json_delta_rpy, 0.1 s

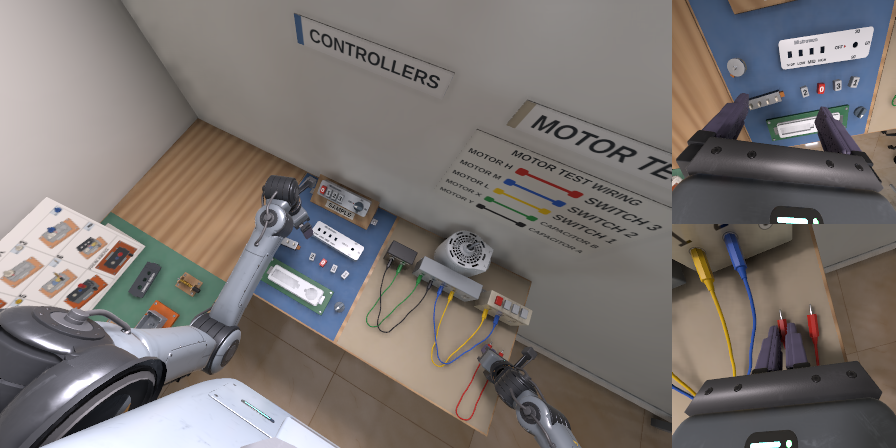R 374 -438 18, 41 -6 -91, -15 -99 0, 11. L 421 273 180, 3 -6 -100, -37 -93 5, 94. Base. Camera 209 26 959, 32 17 -93, 47 -88 0

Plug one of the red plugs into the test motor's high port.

{"right": {"position": {"x": 0.1, "y": -0.3, "z": 7.8}, "grip": 0.00}}
